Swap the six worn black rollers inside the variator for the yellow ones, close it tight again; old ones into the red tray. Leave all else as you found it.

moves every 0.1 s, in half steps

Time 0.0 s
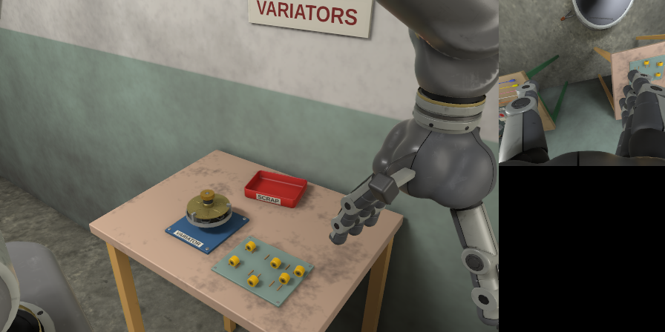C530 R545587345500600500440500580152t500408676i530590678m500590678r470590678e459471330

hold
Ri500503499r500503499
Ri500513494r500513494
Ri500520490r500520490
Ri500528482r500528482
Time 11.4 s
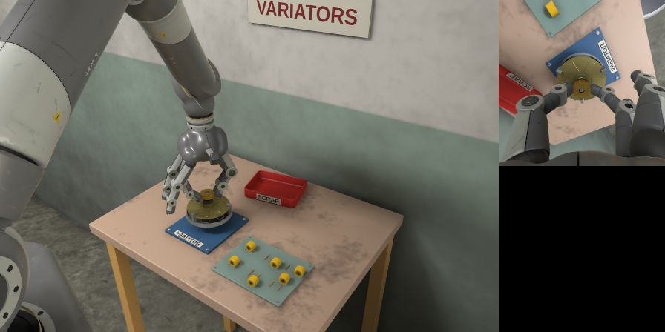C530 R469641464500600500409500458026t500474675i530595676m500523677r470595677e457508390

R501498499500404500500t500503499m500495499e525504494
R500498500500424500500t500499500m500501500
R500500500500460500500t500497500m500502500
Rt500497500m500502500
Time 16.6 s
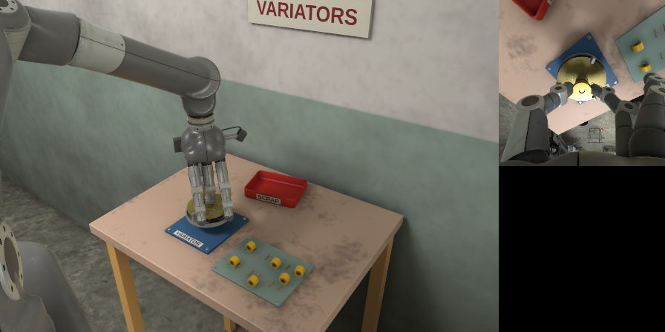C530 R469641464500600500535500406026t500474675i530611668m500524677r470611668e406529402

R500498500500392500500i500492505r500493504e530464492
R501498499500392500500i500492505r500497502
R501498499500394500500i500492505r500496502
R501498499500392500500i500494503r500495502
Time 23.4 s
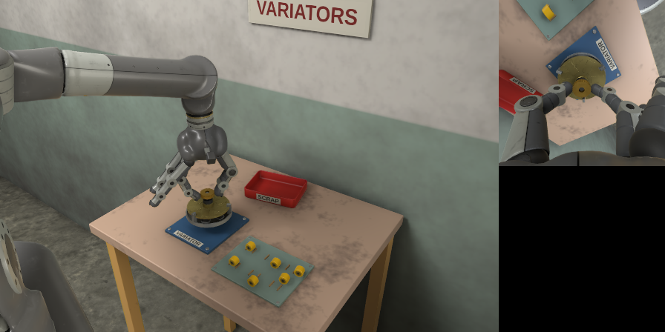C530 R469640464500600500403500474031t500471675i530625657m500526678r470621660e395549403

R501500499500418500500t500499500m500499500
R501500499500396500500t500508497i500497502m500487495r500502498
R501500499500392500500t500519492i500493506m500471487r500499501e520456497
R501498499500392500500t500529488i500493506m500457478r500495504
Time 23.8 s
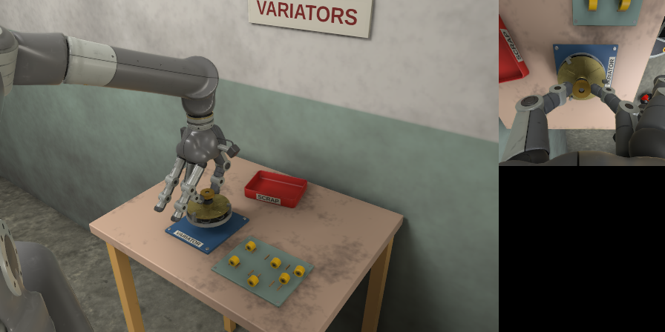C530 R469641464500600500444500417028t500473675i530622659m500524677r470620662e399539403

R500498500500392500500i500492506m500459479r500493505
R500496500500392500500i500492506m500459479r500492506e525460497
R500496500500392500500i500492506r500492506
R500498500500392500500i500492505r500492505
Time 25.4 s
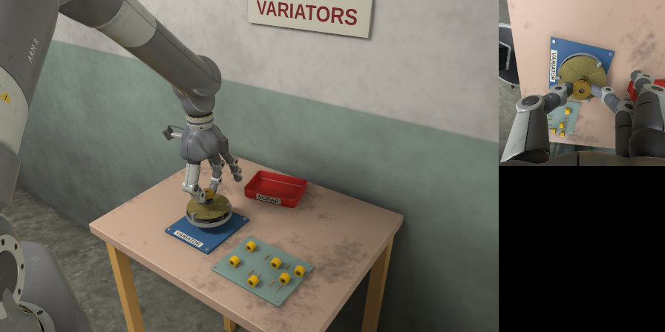C530 R469641464500600500538500593026t500474675i530595677m500523677r470596676e432510396

R500496500500394500500e537488491
R500496500500394500500
R500498500500392500500
R500498500500392500500
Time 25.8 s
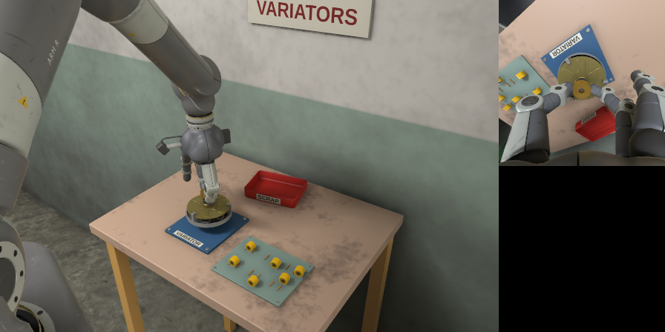C530 R469641464500600500457500590026t500474675i530595677m500523677r470596676e440508394

R500496500499392501500e537494491
R500496500499392501500
R500498500500394500500
R500498500500394500500
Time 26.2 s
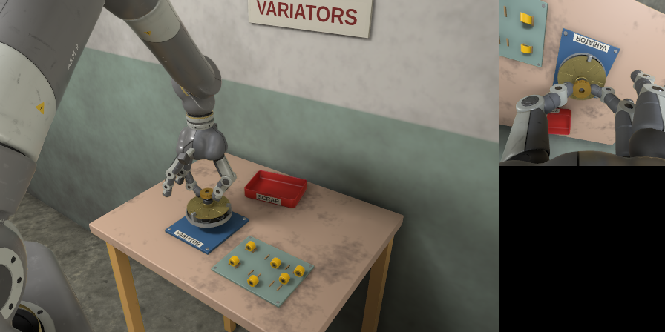C530 R469640464500600500404500529026t500474675i530595677m500523677r470596676e449507392

R500496500500392500500
R500498500500392500500e534500488
R501498499500394500500t500523491m500465484r500499500
R501496499500400500500t500510497m500484495
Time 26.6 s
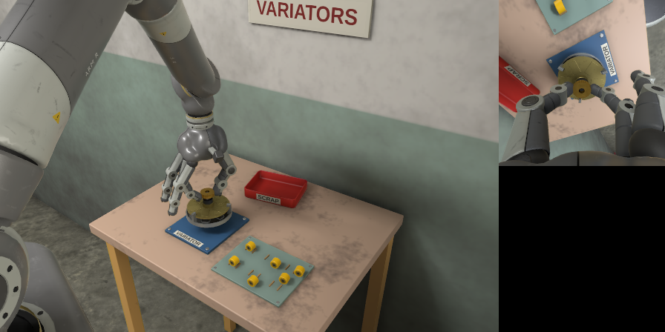C530 R469640464500600500414500449026t500474675i530595677m500523677r470595676e457507390

R500498500500410500500t500499500m500500501r500501500
R500498500500442500500t500498500m500501500r500501500
R500498500500478500500t500497500m500502499
Rt500497500m500502499
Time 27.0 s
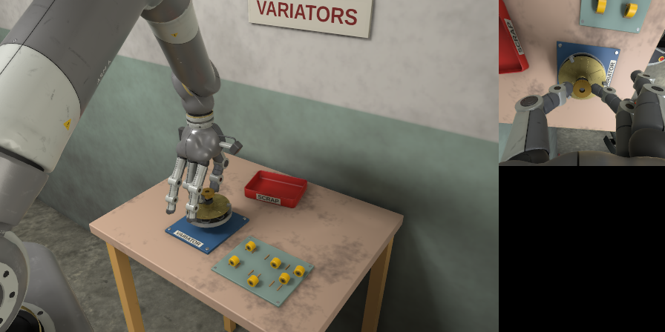C530 R469640464500600500445500416032t500472675i530595677m500527678r470596676e462508388

hold
R500500497500504500500
R499500499500538500500
R499500499500582500500t500499500i500511494m500502500r500511494e469494509
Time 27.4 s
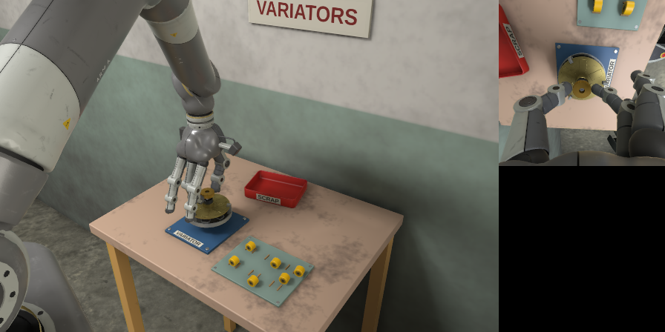C530 R469640464500600500436500423035t500470675i530595677m500528677r470596676e461508389

R500500500500604500500t500498500i500517491r500517490
R500500500500608500500i500520489r500517490
R501500499500608500500i500516489r500516489e461498509
R500498500500606500500i500512491m500501501r500513490
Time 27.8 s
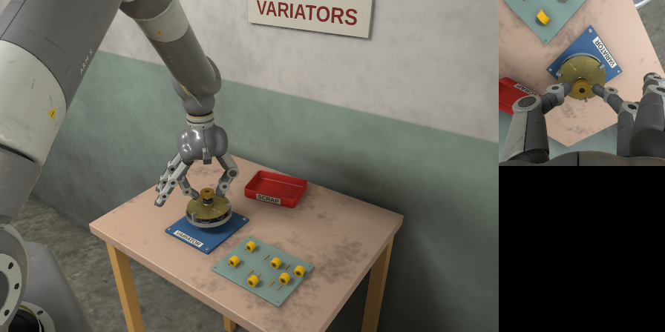C530 R469640464500600500400500495038t500468675i530614666m500529677r470614666e453507391

R497498500500608500500i500510492r500510492
R500498500500608500500i500507494
R501500499500606500500r500503497e458504512
R501500499500606500500
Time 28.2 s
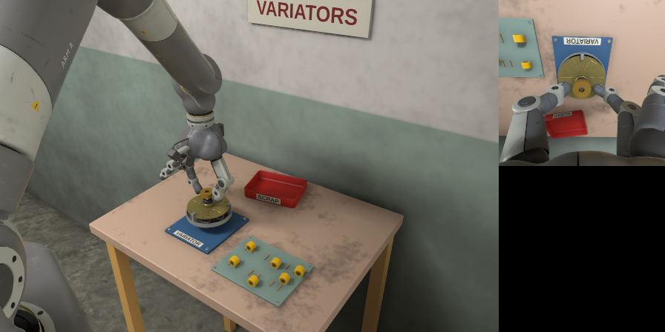C530 R469640464500600500429500570039t500468675i530623659m500530678r470624658e444507393

R500500500500606500500i500503497r500501499
R500500500500606500500r500504496
R500498500500608500500
R500498500500608500500r500504497e454512511
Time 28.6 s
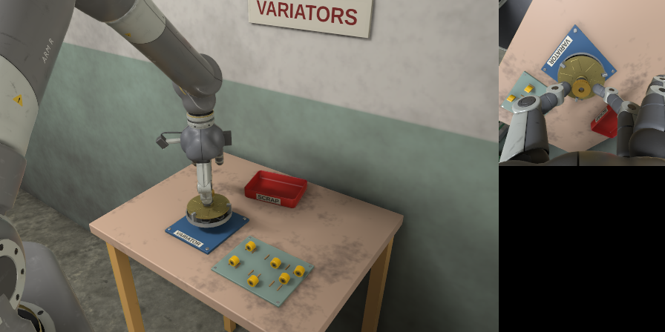C530 R469640465500600500505500600039t500468675i530622659m500530678r470622659e436509395

R500500497500606500500
R500500500500606500500r500502498
R501500499500606500500
R501500499500608500500
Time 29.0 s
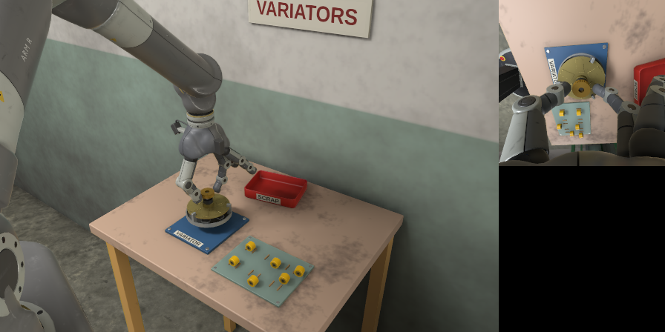C530 R469640464500600500577500564039t500468675i530622659m500530678r470625657e426512397

R500500500500608500500e454526511
R500500500500606500500
R499500499500606500500
R501500499500608500500
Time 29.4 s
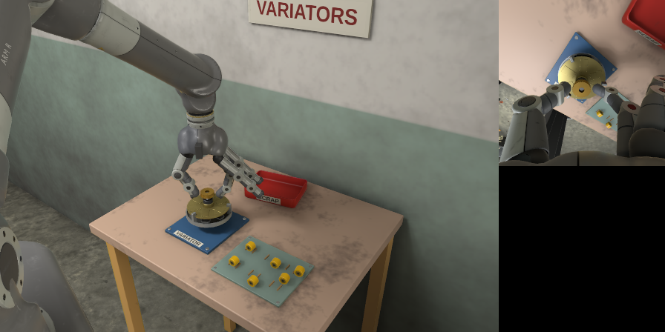C530 R469640464500600500599500486039t500468675i530622659m500530678r470625657e417518399

R500500500500606500500
R499498501500606500500e456538508
R499500499500606500500
R499500499500608500500
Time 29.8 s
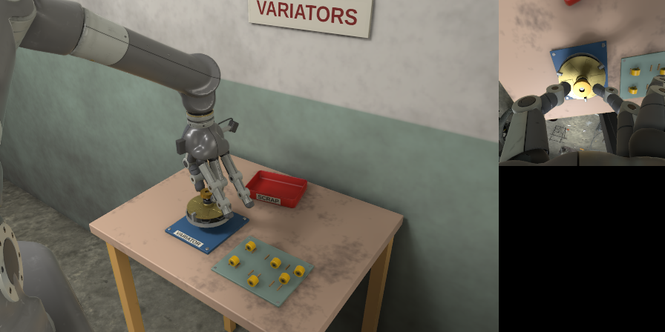C530 R469639464500600500556500417039t500468675i530622659m500530678r470625657e408526401

R501500499500608500500
R501500499500606500500
R500500500500606500500e469548506
R500500500500606500500
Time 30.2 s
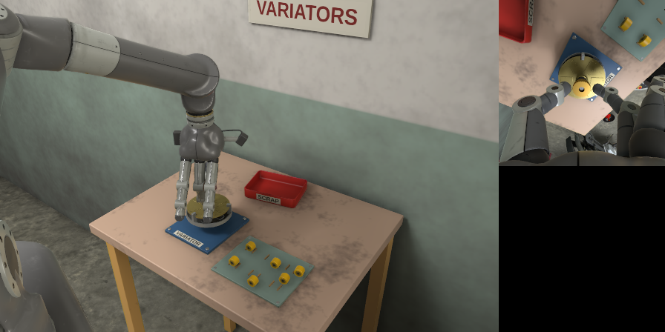C530 R469639464500600500476500403039t500468675i530622659m500530678r470625657e401535402

R500500500500606500500
R500500500499606501500t500502501i500503498m500497500
R500500500499600501500t500504501m500494500
R501500499500590500500e486542503
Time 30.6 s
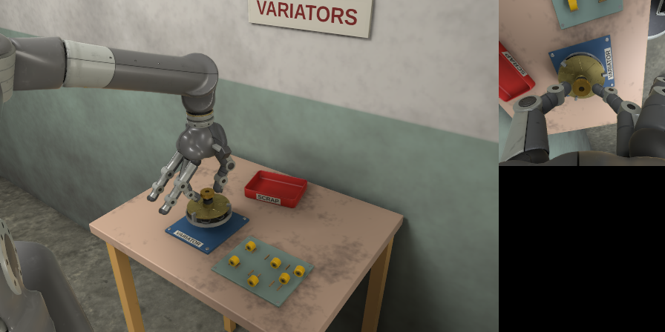C530 R469639464500600500413500450036t500469676i530623658m500528678r470625657e396544403

R500500500500558500500t500505500m500494500
Rt500506500m500499500
R501500499500466500500t500509497i500498502m500486495r500498502
R501500499500418500500t500520492i500493506m500470487r500493506
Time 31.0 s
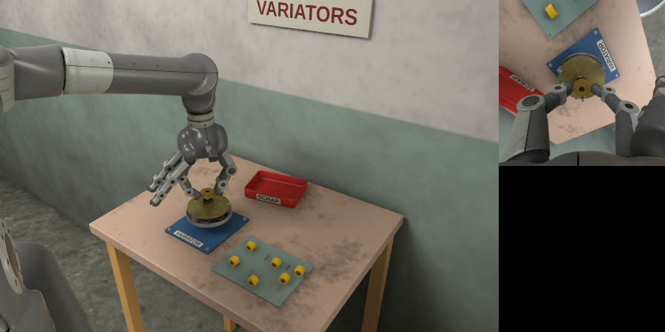C530 R469639464500600500407500464030t500473676i530624657m500525679r470625657e396547403

R500500500500396500500t500527487m500458478
R500498500500392500500t500526488i500492506m500459479r500493506e518454495
R500496500500392500500t500528488i500492506m500457478r500492506
R500496500500392500500i500492506r500492506
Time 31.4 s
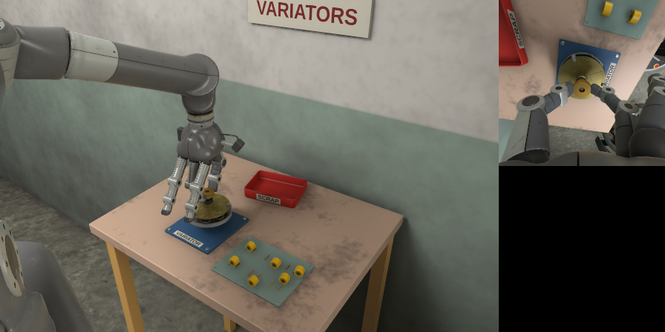C530 R469639464500600499463499407026t500475675i530615664m500524677r470617664e400537402

R501496499500392500500i500492505r500492506e523458494
R501496499501392499500i500492505r500492505
R501498499501392501500i500492505r500493505
R501496499501392501500i500492505r500496502
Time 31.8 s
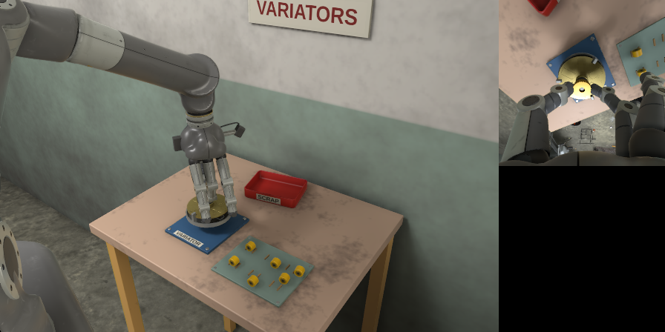C530 R469639464500600500544500410026t500474675i530606671m500524677r470607671e407527401

R501496499500392500500i500492505r500496502
R501498499500394500500i500494503r500501499e532468492
R501498499500394500500
R501496499500392500500
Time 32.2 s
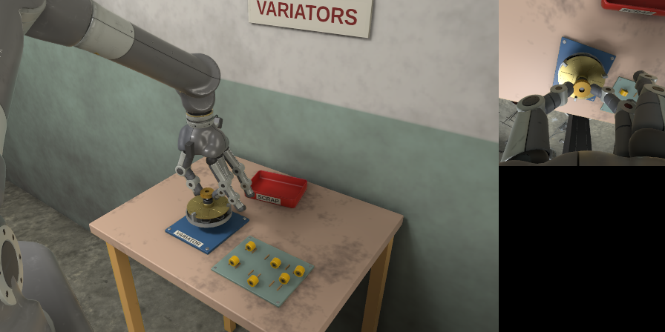C530 R469639464500600500596499472026t500474675i530598675m500524677r470601674e415519400

R500498500501392501500i500497501
R500498500501394501500
R500496500500392500500e539478491
R500496500500392500500
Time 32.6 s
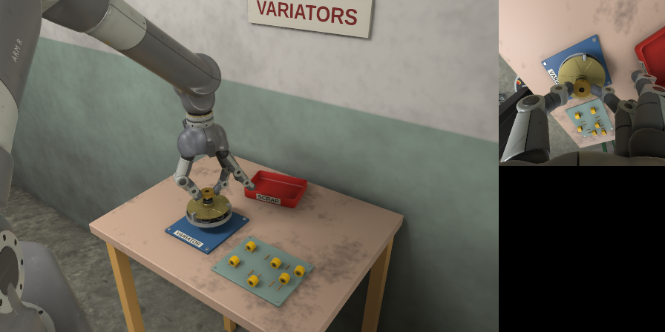C530 R469639464500600500585500553026t500474675i530595676m500524677r470603673e424513397

R501498501499392501500
R501498501499392501500
R500496500500394500500e537484491
R500498500500394500500
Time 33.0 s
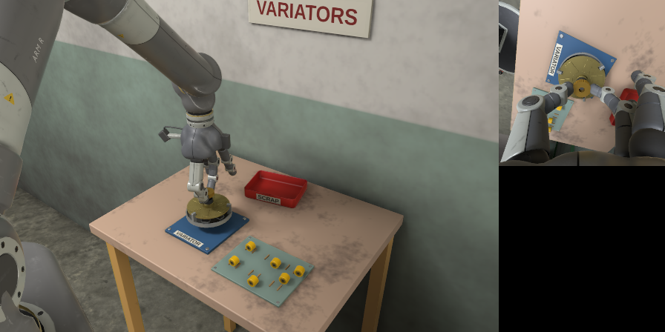C530 R469639464500600500518500598026t500474675i530595676m500523677r470603673e433509395

R500498500500392500500
R500498500499392501500
R500498500499392501500e537494491
R500498500500394500500
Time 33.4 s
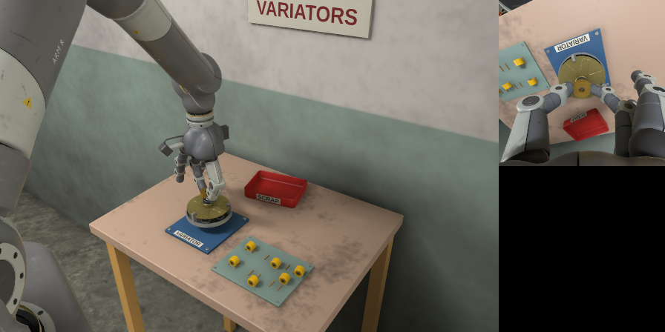C530 R469639464500600500439500579026t500474675i530595676m500523677r470603673e442507393

R500498500500394500500
R500498500500392500500
R500500500500392500500
R499500499500394500500
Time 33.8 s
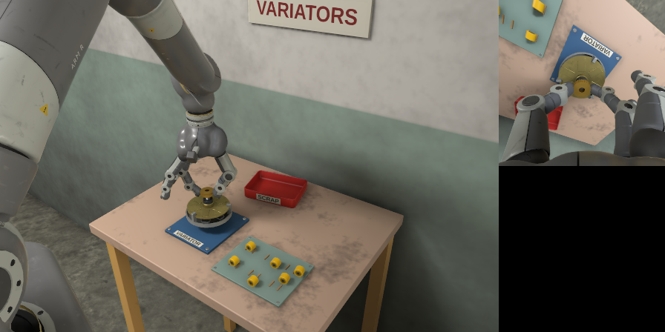C530 R469639464500600500400500508026t500474675i530595676m500523677r470603673e451506391

R499500499500394500500e532502492
R501500499500394500500
R500500500500398500500
R500498500500410500500
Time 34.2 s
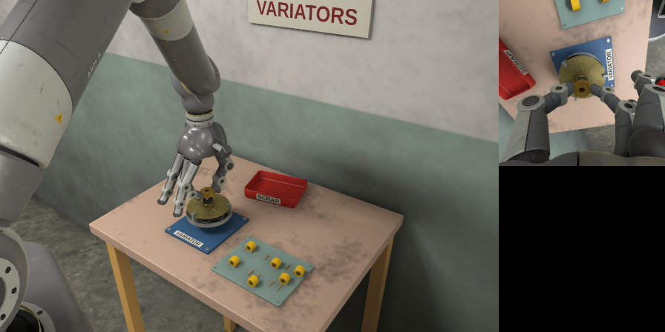C530 R469639464500600500426500433026t500474675i530595676m500523677r470603673e459507389

R501498499500444500500
R500496500500478500500
R499494499
R499492499
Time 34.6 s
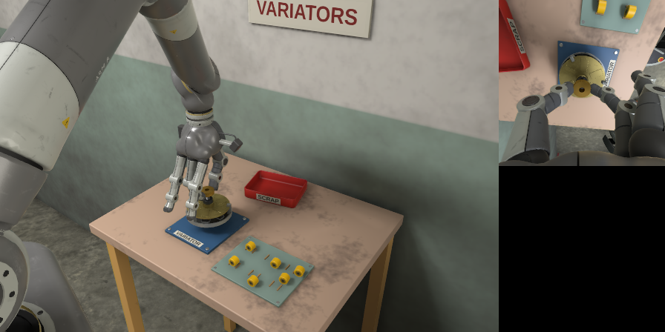C530 R469638464500600500446500416026t500474675i530595676m500523677r470603673e462507388

R500494500
hold
hold
hold
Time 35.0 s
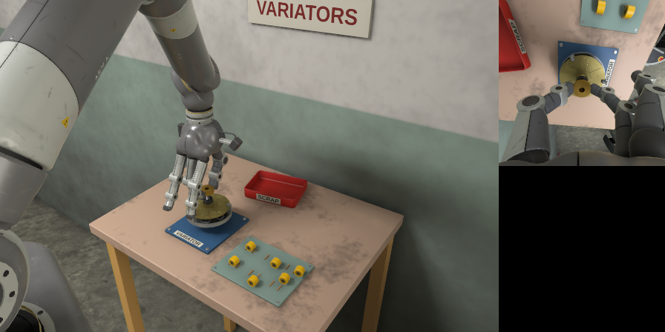C530 R469637464500600500445500416026t500474675i530595676m500523677r470603673e462506387

R501472501500504500500
R503448506500516500500
R510458524500550500500e479494505
R515488542499584501500e472524529
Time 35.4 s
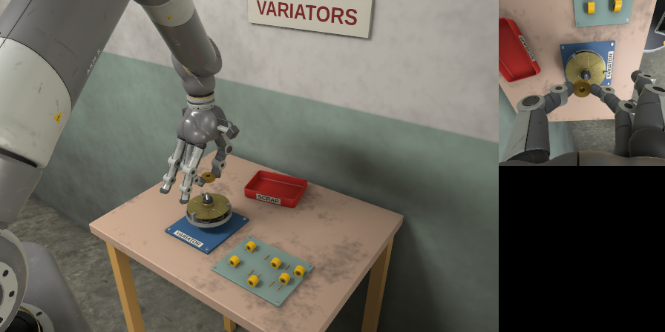C530 R471630468500600500425500434026t500474675i530595676m500523677r470603673e459504387

R519518555499600501500
R522536555500602500500
R522540552501602499500
R521542553501604499500
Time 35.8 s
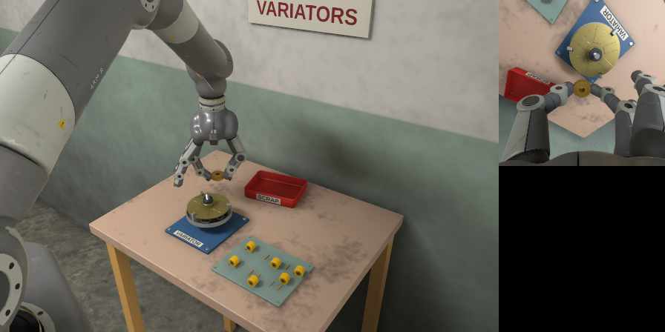C530 R475637480500600500400500508026t500474675i530595676m500523677r470603673e455517396

R519544555500604500500
R521550553500602500500
R519568546501590499500
R515586537501572499500
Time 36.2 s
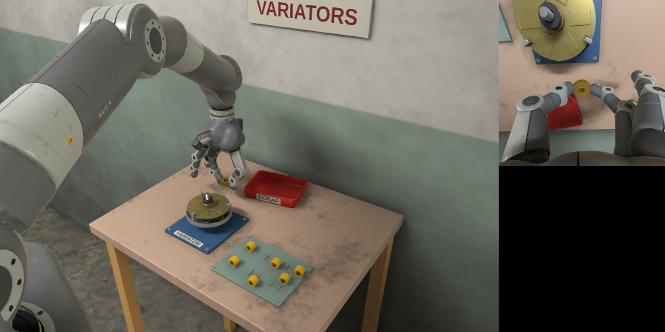C530 R479651491500600499431501572026t500474675i530595676m500523677r470603673e452537405

R509578520501542499500
R504556507
R500526500
R501506499503500500500
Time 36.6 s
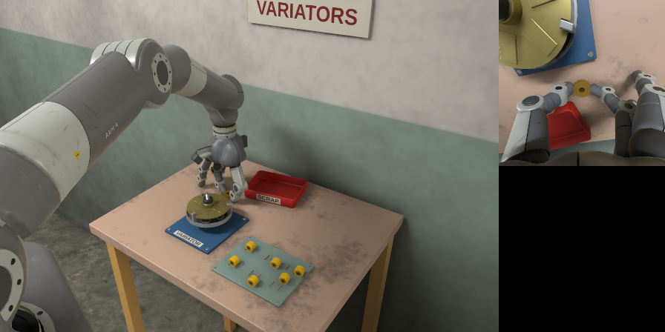C530 R480660493500600499440501580026t500474675i530595676m500523677r470603673e453550408

hold
hold
Rt500514495m500477491r500503499
R500500500t500499500m500499500r500501500
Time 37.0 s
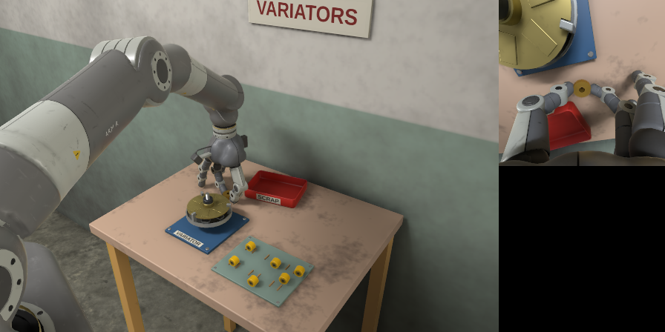C530 R480660493500600500441500580027t500474675i530595676m500524678r470604673e453549408

Rt500498500m500501500
Rt500497500m500502500
R500498500t500497500m500503500
R500496500t500495500i500508496m500505500r500506496
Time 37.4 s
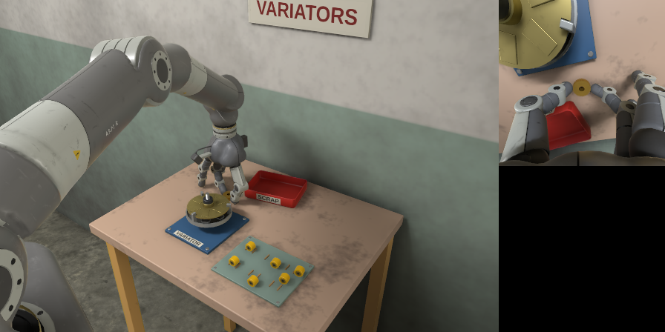C530 R480660493500600500440500580033t500470676i530595676m500527678r470603674e453549408

R500486500t500495500i500518490m500505500r500508495
R500474497500498500500i500520488r500515489
R498456493500494500500t500498500i500518488r500511492
R494442483500488500500i500514490r500514489
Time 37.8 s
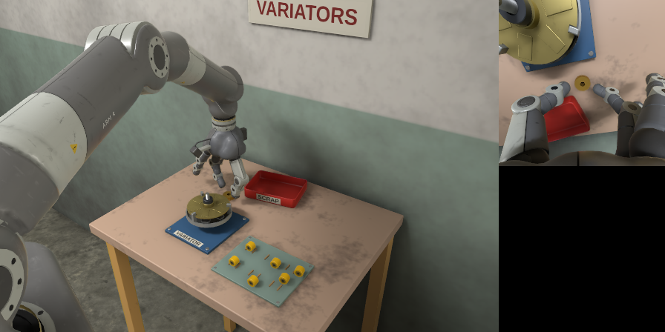C530 R480653492500600500438500578042t500466676i530617663m500531678r470612668e453544407

R484436462500470500500r500513490e484408479
R476436441500452500500i500506495
R470442424499440499500r500505496
R469454411497430500500r500503497
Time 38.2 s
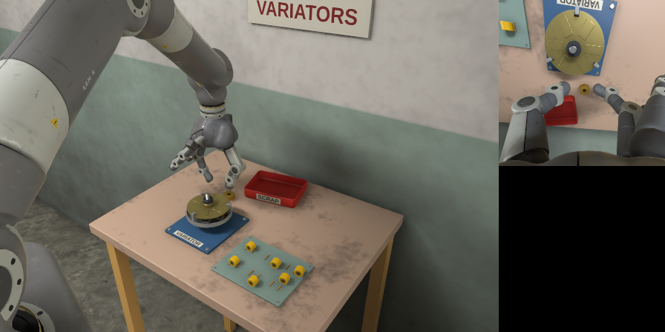C530 R474640478500600501413500549042t500466676i530624657m500531678r470623658e450520399

R467464413497430500500
R472472428497444500500r500502498
R481482451497462500500r500504496
R491494478499482501500
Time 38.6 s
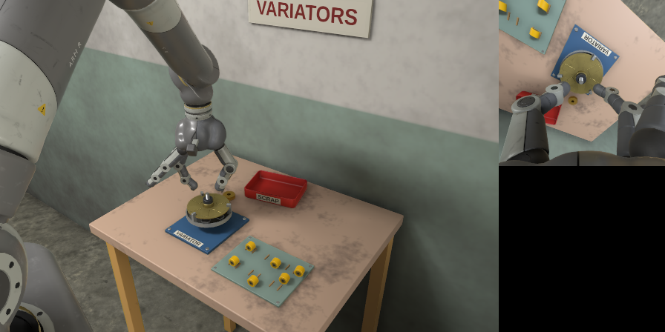C530 R469635464500600501401500513042t500466676i530625657m500531678r470622660e451504389

hold
R503500500
hold
hold
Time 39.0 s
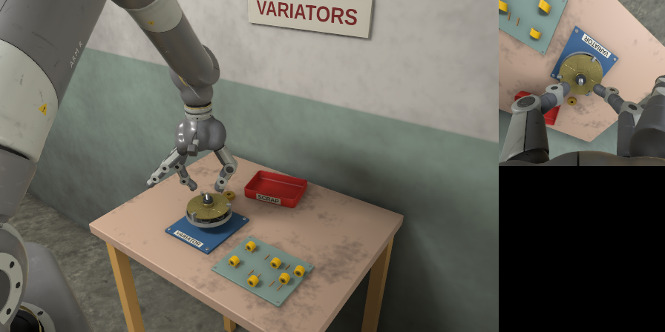C530 R469635464500600500401500513042t500466676i530625657m500531678r470622659e451504389

R501520501
R501540501
R500542500497498500500
R500532500
